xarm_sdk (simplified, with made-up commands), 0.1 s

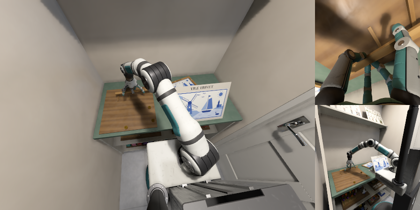R 673 309 62, 6 1 -100, 100 3 6, 20, tips 0 -18 146, 89 -29 145, 10 15 146, -10 15 146, -90 -29 145. Base. Head -8 56. Camera 14 179 778, 55 -8 -83, -13 -99 0
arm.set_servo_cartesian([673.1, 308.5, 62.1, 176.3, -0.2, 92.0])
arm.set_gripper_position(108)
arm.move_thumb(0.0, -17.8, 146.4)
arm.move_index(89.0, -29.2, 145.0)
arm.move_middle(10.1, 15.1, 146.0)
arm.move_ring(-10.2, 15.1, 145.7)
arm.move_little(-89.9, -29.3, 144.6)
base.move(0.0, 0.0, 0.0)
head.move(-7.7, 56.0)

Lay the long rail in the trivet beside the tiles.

arm.set_servo_cartesian([664.1, 244.0, 62.9, 176.8, -0.2, 94.0])
arm.set_gripper_position(29)
arm.move_thumb(0.0, -5.3, 139.9)
arm.move_index(88.7, -29.1, 145.1)
arm.move_middle(7.1, 4.1, 141.0)
arm.move_ring(-6.9, 6.3, 141.5)
arm.move_little(-89.7, -29.1, 144.8)
base.move(-0.1, 0.0, 0.0)
head.move(-7.8, 56.0)
